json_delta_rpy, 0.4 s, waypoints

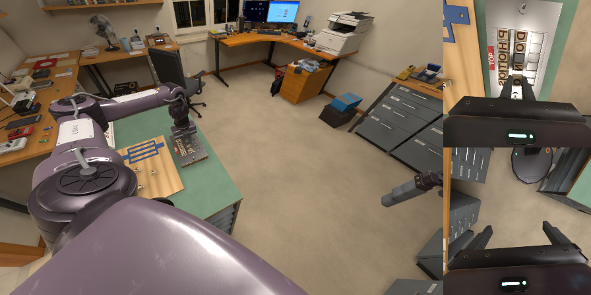R 387 -217 380, 0 0 -100, 0 100 0, 110. L 439 490 77, 1 0 -100, 89 -46 0, 18. Base. Head 35 50. Camera 118 46 661, 52 37 -77, 57 -82 0

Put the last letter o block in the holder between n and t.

{"right": {"position": {"x": -0.2, "y": 0.0, "z": 0.1}, "rotation": {"roll": 0.1, "pitch": -0.1, "yaw": 0.0}}, "left": {"position": {"x": -0.4, "y": 0.4, "z": -16.6}, "grip": 0.09}, "base": {"forward": -0.1, "left": 0.0, "turn_left": 0.0}, "head": {"pan": -0.1, "tilt": 0.0}}
